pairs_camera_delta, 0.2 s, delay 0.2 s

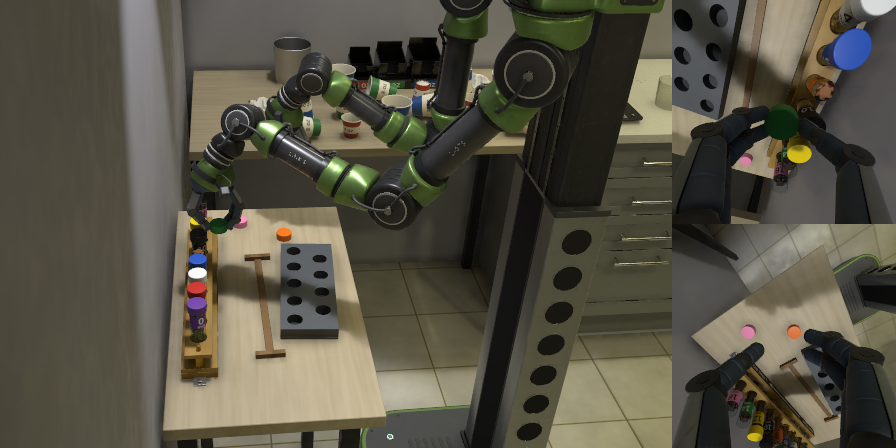R -124 -160 1909, -4 84 55, 95 21 -25, 43, tips 0 -31 146, 12 30 146, -12 30 146. L -252 -3 1692, -1 83 55, -94 19 -29, 28, tips 0 22 144, 12 -24 146, -12 -22 146. Base. Camera 1984, 4 -84 -54

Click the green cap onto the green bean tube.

R: position x=+0 y=+0 z=+0 grip=+1 thumb thumb_x=+0 thumb_y=+0 thumb_z=+0 index index_x=+0 index_y=+0 index_z=+0 middle middle_x=+0 middle_y=+0 middle_z=+0 | L: position x=-52 y=-48 z=+71 rotation rx=-0.1 ry=+2.0 rz=+1.1 grip=-15 thumb thumb_x=+0 thumb_y=-18 thumb_z=-7 index index_x=+0 index_y=+15 index_z=-5 middle middle_x=+0 middle_y=+15 middle_z=-5 | base forward=+0 left=+0 turn_left=+0.0
